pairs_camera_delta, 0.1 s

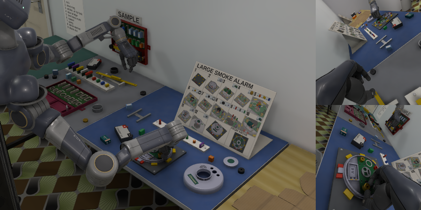R 18 204 1655, -1 83 56, -24 -55 80, 4, tips 17 33 107, 18 60 108, 7 44 74, -10 40 66, -22 39 59. L -152 -183 2101, 1 85 53, -70 -38 61, 12, tips 15 -28 124, 15 -65 125, 7 -44 74, -10 -40 66, -21 -39 59. Base. Camera 1070, -1 -85 -53

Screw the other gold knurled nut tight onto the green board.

R: position x=-6 y=+1 z=-2 rotation rx=-0.4 ry=+19.4 rz=+11.4 grip=-1 thumb thumb_x=+0 thumb_y=-1 thumb_z=-1 index index_x=+0 index_y=-1 index_z=-1 middle middle_x=+0 middle_y=+0 middle_z=+0 ring ring_x=+0 ring_y=+0 ring_z=+0 little little_x=+0 little_y=+0 little_z=-1 | L: position x=-4 y=-2 z=-1 rotation rx=+0.0 ry=+0.1 rz=-0.2 grip=-1 thumb thumb_x=+0 thumb_y=+0 thumb_z=+0 index index_x=-1 index_y=+0 index_z=+0 middle middle_x=+0 middle_y=+0 middle_z=-1 ring ring_x=+0 ring_y=+0 ring_z=+0 little little_x=+0 little_y=+0 little_z=+0 | base forward=-1 left=+1 turn_left=+0.0
